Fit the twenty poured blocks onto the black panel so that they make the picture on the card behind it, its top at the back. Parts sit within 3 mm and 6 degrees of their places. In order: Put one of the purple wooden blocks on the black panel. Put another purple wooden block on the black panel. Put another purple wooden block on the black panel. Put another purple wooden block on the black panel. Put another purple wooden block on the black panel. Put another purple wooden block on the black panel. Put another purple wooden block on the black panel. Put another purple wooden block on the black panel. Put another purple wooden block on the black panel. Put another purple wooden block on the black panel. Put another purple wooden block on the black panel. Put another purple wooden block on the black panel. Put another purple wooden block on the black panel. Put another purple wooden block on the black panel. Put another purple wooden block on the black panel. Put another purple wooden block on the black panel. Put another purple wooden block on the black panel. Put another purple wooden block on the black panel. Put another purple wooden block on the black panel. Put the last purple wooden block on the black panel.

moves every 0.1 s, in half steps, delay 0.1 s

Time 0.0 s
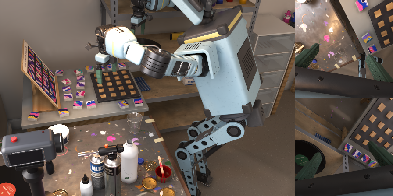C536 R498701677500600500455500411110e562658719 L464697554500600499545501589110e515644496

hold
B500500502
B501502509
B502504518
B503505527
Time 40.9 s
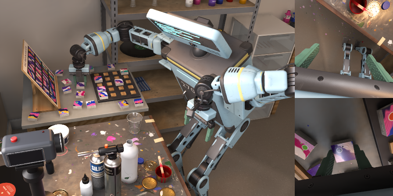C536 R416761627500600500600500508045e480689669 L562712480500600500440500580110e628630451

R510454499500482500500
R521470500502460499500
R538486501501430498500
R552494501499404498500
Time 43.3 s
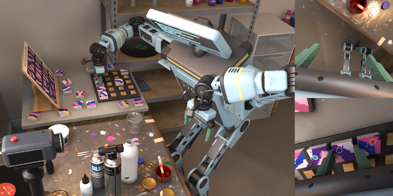C536 R445757628500600500472500596045e497686683 L562712480500600500440500580110e628630451

hold
hold
R500500500
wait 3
R500500500500500500510
R500500500500500500503
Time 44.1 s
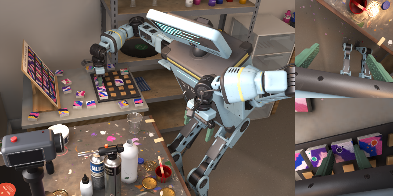C536 R445758628500600500472500596045e497686683 L562712480500600500440500580110e628630451

R500498500
R500490500
R500482500
R500474500
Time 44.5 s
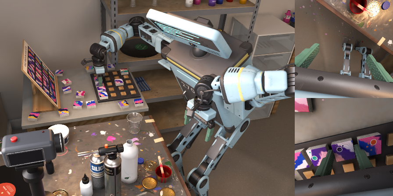C536 R445756628500600500472500596048e497686683 L562712480500600500440500580110e628630451

R493470498
R472474492500496500500
R443484484500494500512
R406490474500492500500
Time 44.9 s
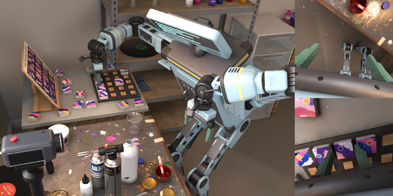C536 R440751626500600500470500595048e496686682 L562712480500600500440500580110e628630451

R381496467500488500500
R372502464500488500500
R376510465500488500500
R390514469501488502500e431506410
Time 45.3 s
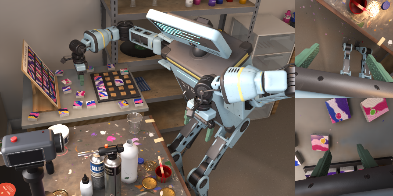C536 R415750619501600500463501593060e479688668 L562712480500600500440500580110e628630451

R413514476501492502500e449502424
R443510484501496502500
R470508492501496502500
R487504498
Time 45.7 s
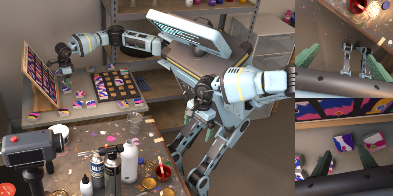C536 R399753615501600500458500591060e468689652 L562712480500600500440500580110e628630451

hold
hold
R498514501
R498530501500502500500
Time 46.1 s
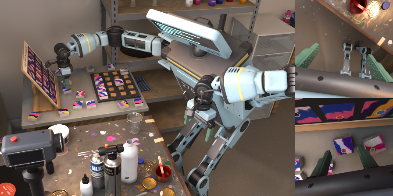C536 R398753614500600500457500590060e467689650 L562712480500600500440500580110e628630451

R498536499
R500532500500502500473
R500520500
hold
